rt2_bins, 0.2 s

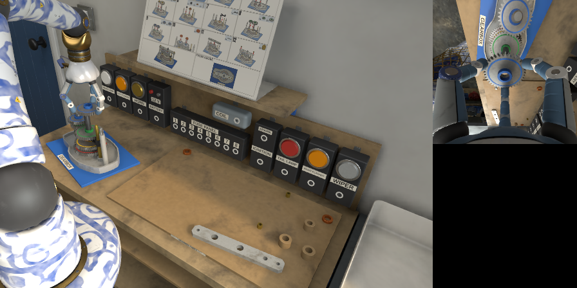R 453 338 196, 0 0 -100, 88 -48 0, 66, tips 0 -41 146, 35 20 146, -36 21 146. Base. Camera -122 -467 685, 72 43 -55, 54 -84 7

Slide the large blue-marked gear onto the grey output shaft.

0 129 138 125 128 128 128 163 128 128 128 127 129 128 128 127 129 128 128 128
